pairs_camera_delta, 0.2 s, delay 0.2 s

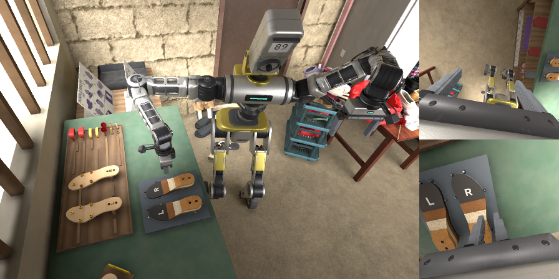R -193 129 1109, -6 69 72, -30 -70 64, 19. L 460 -24 833, -7 69 72, -100 -2 -7, 110. Base. Camera 1787, 6 -69 -72

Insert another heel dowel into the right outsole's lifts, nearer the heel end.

R: position x=-90 y=-30 z=+21 rotation rx=+0.0 ry=-0.1 rz=+0.1 | L: position x=+0 y=+0 z=+0 | base forward=+0 left=+0 turn_left=+0.0
